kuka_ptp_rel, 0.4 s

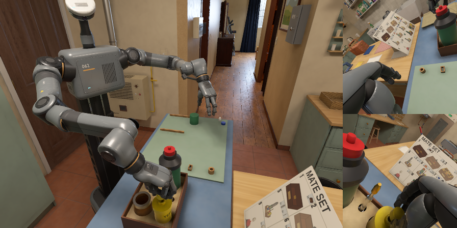R joints 64 30 -47 51 75 -55 -18, 768 -138 170, 0 3 -100, 77 64 2, 21, tips 16 26 124, 25 64 124, 6 64 124, -14 42 56. L joints 20 74 -18 115 67 -62 17, 580 323 243, 0 0 -100, -94 34 0, 96, tips 17 13 122, 29 -106 124, 6 -107 124, -13 -41 66. Torso joints 798. Base. Camera 1106 -380 663, -66 59 -46, 68 73 -4

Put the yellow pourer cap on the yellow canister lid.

R: PTP_REL {A1 0.03, A2 -0.72, A3 0.13, A4 -1.43, A5 0.62, A6 0.21, A7 -1.57}
R: GRIP(6.9)
L: PTP_REL {A1 0.08, A2 -0.05, A3 -0.06, A4 -0.06, A5 -0.01, A6 -0.03, A7 -0.02}
